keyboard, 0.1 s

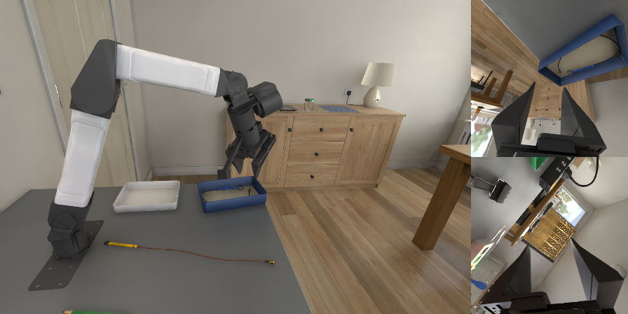R -51 296 -217, 83 11 55, -38 -62 68, 75. L 45 293 560, 28 87 41, -82 -1 58, 51. Camera 1221, 2 40 92, 100 -4 0

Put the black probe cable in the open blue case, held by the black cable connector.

esc
